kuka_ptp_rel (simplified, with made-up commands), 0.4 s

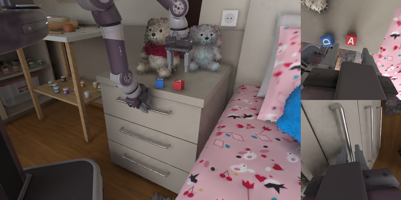R joints -34 86 20 67 -2 -27 83, 473 94 550, 46 33 -82, -58 -59 -56, 22. L joints -16 73 8 49 -10 48 68, 606 62 736, 9 10 -99, 71 -70 -1, 60. Torso joints 640. Camera 323 -654 968, 20 87 -45, 97 -23 -2

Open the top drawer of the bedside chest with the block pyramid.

R: PTP_REL {A1 0.56, A2 9.73, A3 -5.06, A4 -10.86, A5 -1.65, A6 6.28, A7 1.20}
L: PTP_REL {A1 0.09, A2 0.61, A3 -0.32, A4 -0.63, A5 0.14, A6 0.41, A7 -0.23}
